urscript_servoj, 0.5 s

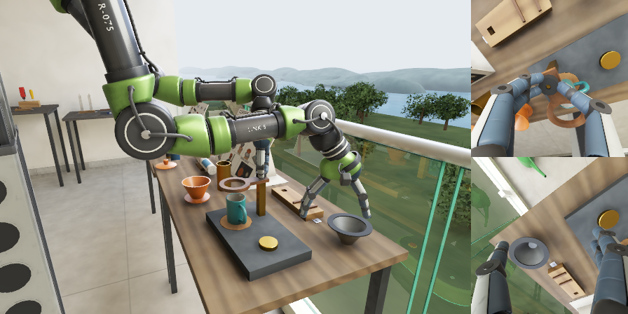R joints 20 4 92 -16 -59 -154, 518 -411 139, 0 1 -100, -74 68 1, 126, tips 0 -75 146, 12 74 146, -12 74 146. L joints -39 32 59 33 -94 85, 494 -174 175, 8 7 -99, -71 -70 -11, 21, tips 0 20 144, 12 -17 146, -12 -19 146. Torso joints 817. Base. Camera -18 -744 471, 56 77 -31, 80 -59 -1
servoj([0.3558, 0.0735, 1.5976, -0.2813, -1.0311, -2.6864]) # right
rq_move(0) # right
set_thumb([0.000, -0.075, 0.146]) # right
set_index([0.012, 0.074, 0.146]) # right
set_middle([-0.012, 0.074, 0.146]) # right
servoj([-0.6829, 0.5499, 1.0346, 0.5845, -1.6357, 1.4837]) # left
rq_move(213) # left
set_thumb([0.000, 0.020, 0.144]) # left
set_index([0.012, -0.017, 0.146]) # left
set_middle([-0.012, -0.019, 0.146]) # left
set_torso([0.817])
set_base([0.000, 0.000, 0.0000])

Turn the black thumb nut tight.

servoj([0.3551, 0.0732, 1.5984, -0.2818, -1.0318, -2.6858]) # right
set_middle([-0.012, 0.073, 0.146]) # right
servoj([-0.6864, 0.5795, 0.9855, 0.5660, -1.7174, 1.3214]) # left
rq_move(243) # left
set_thumb([0.000, -0.003, 0.133]) # left
set_index([0.012, 0.002, 0.139]) # left
set_middle([-0.012, 0.000, 0.139]) # left
set_base([0.000, 0.000, -0.0001])
